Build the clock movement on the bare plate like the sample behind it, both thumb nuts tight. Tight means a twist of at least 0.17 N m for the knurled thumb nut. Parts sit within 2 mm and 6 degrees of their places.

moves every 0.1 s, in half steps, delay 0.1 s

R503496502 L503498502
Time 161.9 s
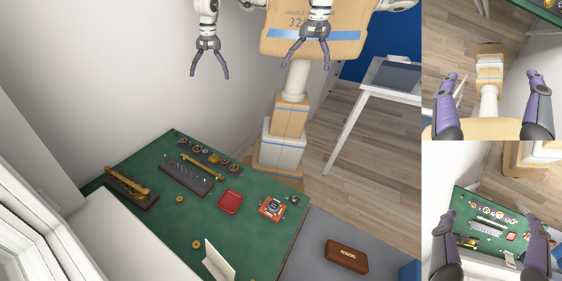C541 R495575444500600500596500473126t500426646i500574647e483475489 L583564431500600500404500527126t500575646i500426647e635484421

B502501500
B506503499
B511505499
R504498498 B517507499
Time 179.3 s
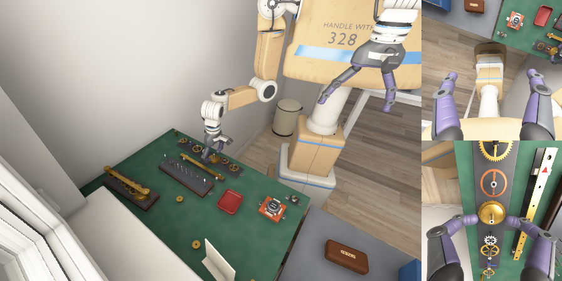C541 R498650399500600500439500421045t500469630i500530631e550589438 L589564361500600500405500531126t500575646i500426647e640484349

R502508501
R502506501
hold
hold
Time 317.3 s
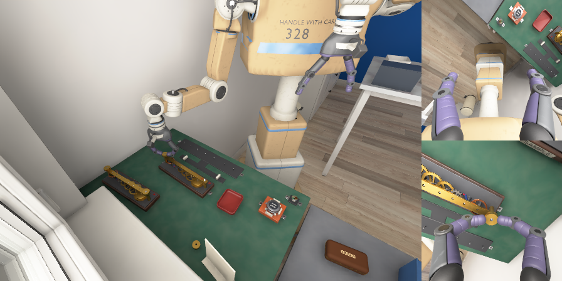C541 R448639393500600500406500533017t500482629i500517630e499587437 L580564382500600500400500495126t500575646i500426647e632484390

R502498504499608502500
R501498503502606501500
R501498503502606501500
R501498503500606500500
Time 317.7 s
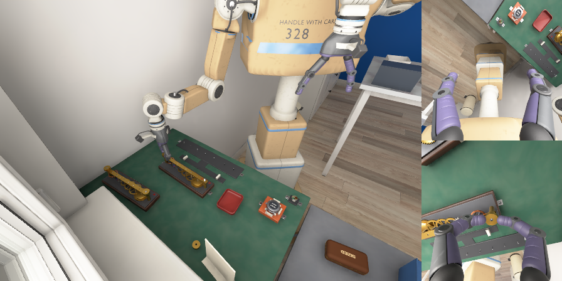C541 R448639393500600500458500591017t500482629i500517630e496586438 L580564382500600500400500495126t500575646i500426647e632484390

R501498503500606500500
R501498503502606501500e486494496
R501498503502606501500
R501496503500608500500
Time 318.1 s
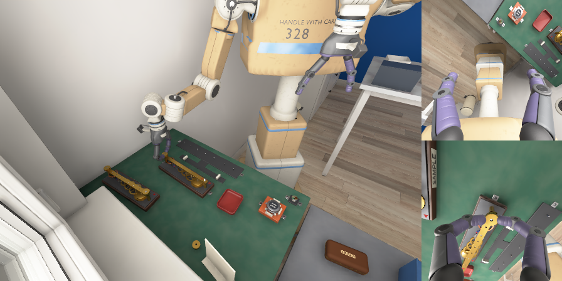C541 R448639393500600500536500593017t500482629i500517630e492585438 L580564382500600500400500495126t500575646i500426647e632484390

R501496503500600500500
R501498503500564500500
hold
hold
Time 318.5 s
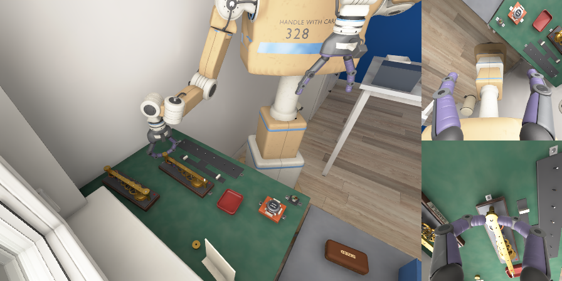C541 R448639393500600500586500550018t500483629i500517630e489584437 L580564382500600500400500495126t500575646i500426647e632484390

Rt500506497i500489495
R502496501502496501500t500502499i500496498
R502496501502484501500t500499500i500501500
R501496503500464500500t500497500i500503500
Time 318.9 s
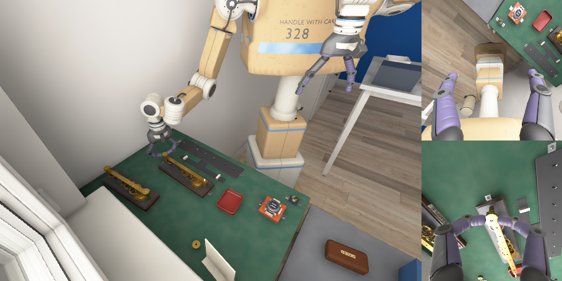C541 R448639393500600500587500550018t500482629i500517630e489584437 L580564382500600500400500495126t500575646i500426647e632484390

R501496503498436499500t500496500i500503500
R502496501500410500500
R504496500500398500500t500499500
R503496502500398500500i500501500
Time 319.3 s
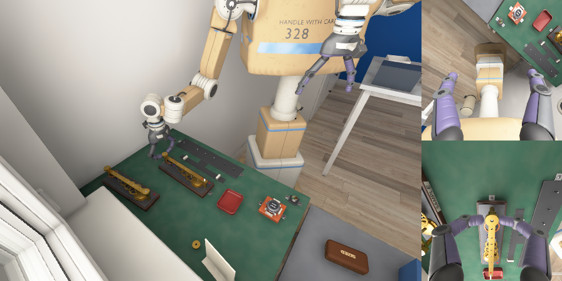C541 R447639393500600500564500577025t500479629i500520631e491585437 L580564382500600500400500495126t500575646i500426647e632484390

R502496504498398499500
R501498503498398499500t500500501
R502498501498398499500
R502496501498398499500
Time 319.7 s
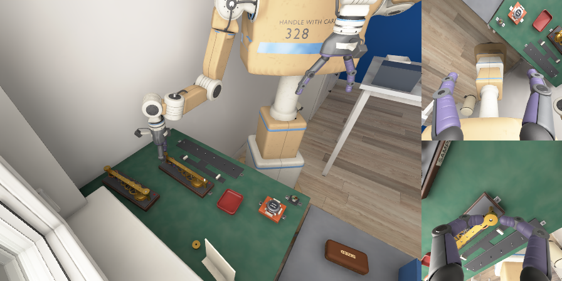C541 R447639393500600500481500598026t500478630i500521631e495586438 L580564382500600500400500495126t500575646i500426647e632484390

R503496502499398502500
R503496502499396502500
R503496502498398499500
R502496501498400499500
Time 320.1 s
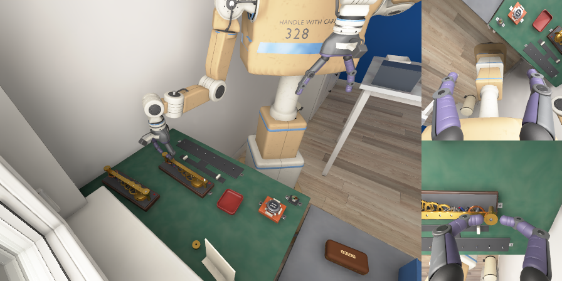C541 R447639393499600500417499556026t500478630i500521631e498587437 L580564382500600500400500495126t500575646i500426647e632484390

R501498503500400500500
R501498503500398500500
R502496501498396499500
R502496501498398499500
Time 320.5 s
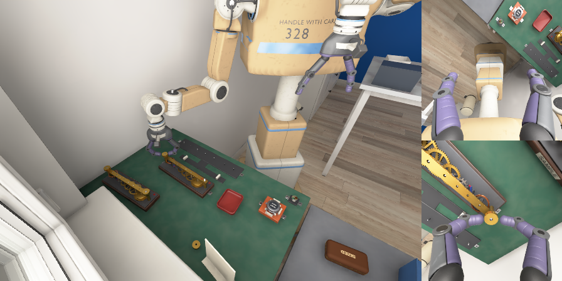C541 R447639393500600500402500482026t500478630i500521631e501587436 L580564382500600500400500495126t500575646i500426647e632484390

R503496502500398500500
R503496502500398500500
R501498503501398498500
R501498503501398498500
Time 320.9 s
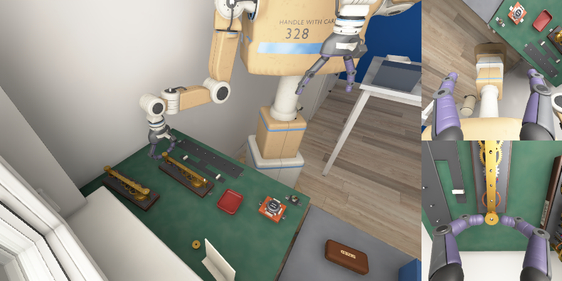C541 R447639393500600499442500419026t500478630i500521631e502587433 L580564382500600500400500495126t500575646i500426647e632484390

R502496501498398499500
R503496502498400499500
R502496501500398500500
R502496501500398500500
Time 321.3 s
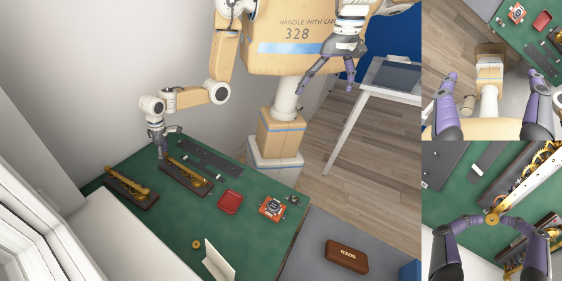C541 R448639393501600500516500401026t500478630i500521631e502586430 L580564382500600500400500495126t500575646i500426647e632484390

R501496503500396500500
R501496503500396500500
R502496504500398500500e486492477
R503496502499400497500
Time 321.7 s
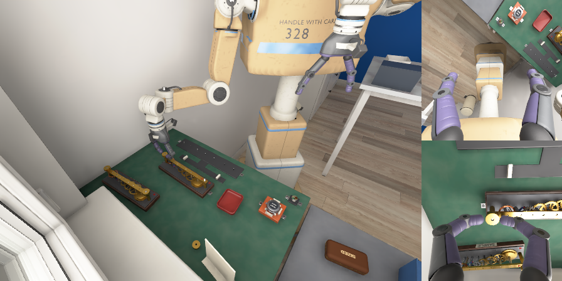C541 R447639393500600501581500441026t500478630i500521631e501586427 L580564382500600500400500495126t500575646i500426647e632484390

R502496501499398497500
R502496501500406500500
R502496501500442500500
R502496504500480500500
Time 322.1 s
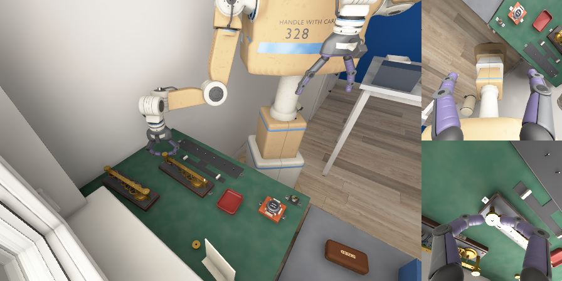C541 R447639393500600500599500512026t500478630i500521631e499584422 L580564382500600500400500495126t500575646i500426647e632484390

hold
hold
Rt500505500i500495500
R502496501500500500500
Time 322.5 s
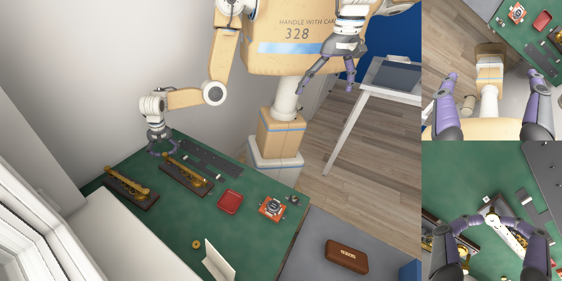C541 R447639393500600500598500521026t500479630i500521631e499583422 L580564382500600500400500495126t500575646i500426647e632484390

R503494502t500504500i500495500
R503494502t500500499i500497498
Rt500503497i500492495
Rt500507495i500487493
Rt500508496i500486493
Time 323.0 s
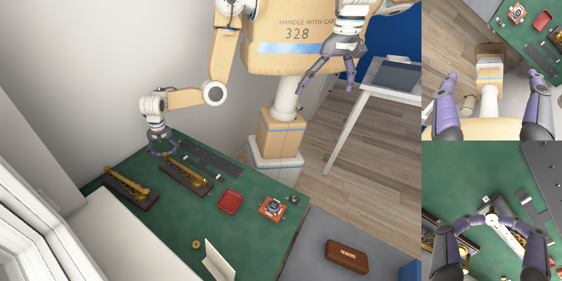C541 R448639393500600501598500522020t500481630i500518631e499583422 L580564382500600500400500495126t500575646i500426647e632484390

Rt500508496i500486493
R502496501500504500500t500509496
R502496501500522500500
R502496501500546500500
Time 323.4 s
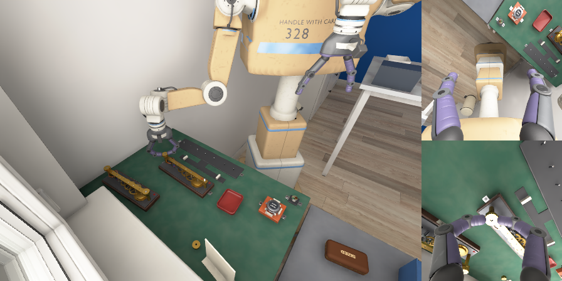C541 R448639393500600501598500521018t500482629i500517630e499583422 L580564382500600500400500495126t500575646i500426647e632484390

R502496501500574500500
R502496501499596502500
R501496503501604503500
R501496503502606501500
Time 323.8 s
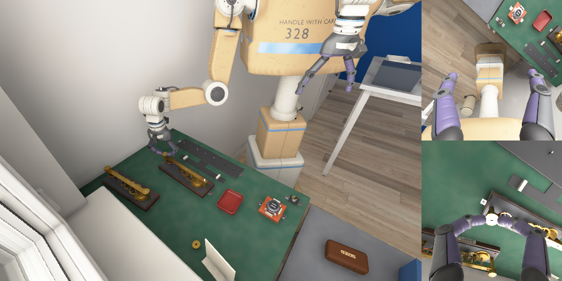C541 R448639393500600500595500469018t500483630i500517630e501585424 L580564382500600500400500495126t500575646i500426647e632484390

R501496503500608500500
R501496503499604502500
R502498501499606502500
R501498503500606500500
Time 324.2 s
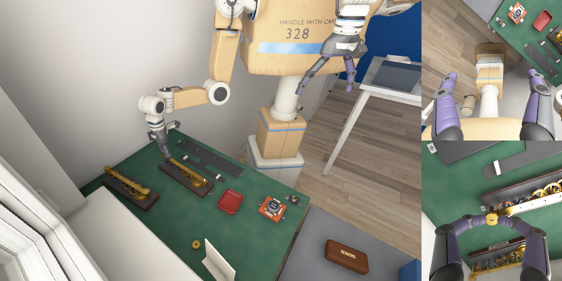C541 R448639393501600500543500410018t500483630i500517630e502586428 L580564382500600500400500495126t500575646i500426647e632484390

R501496503500604500500
R501498503502606501500
R501498503501606503500
R501498503499606502500
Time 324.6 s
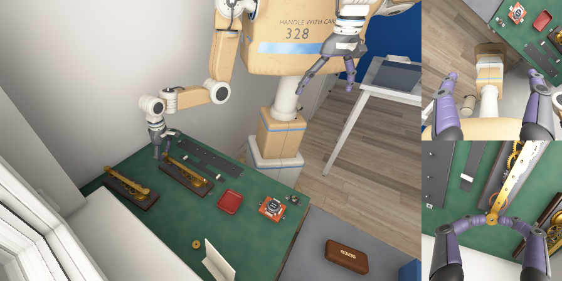C541 R448639393501600500465500406018t500483630i500517630e502587432 L580564382500600500400500495126t500575646i500426647e632484390

R501498503500604500500
R501498503500606500500
R501498503502606501500
R502498504502608501500
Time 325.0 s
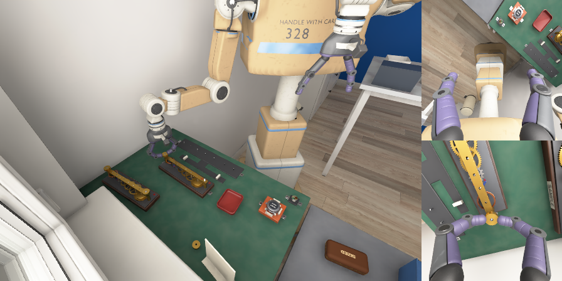C541 R448639393501600499408500460017t500483630i500517630e501587435 L580564382500600500400500495126t500575646i500426647e632484390

R502498504499606502500
R502498504499606502500
R502498504502604501500
R501498503502608501500
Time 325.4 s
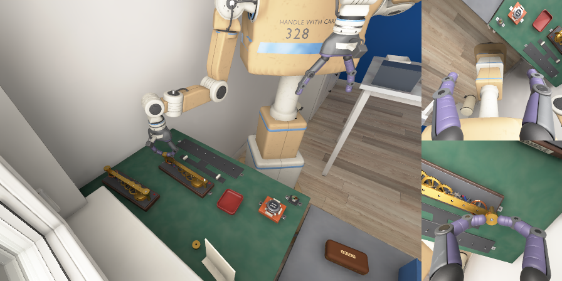C541 R448639393500600499407500538017t500483630i500517630e499587437 L580564382500600500400500495126t500575646i500426647e632484390

R501498503500606500500
R502498504500606500500
R503498502502606501500
R502498501502604501500
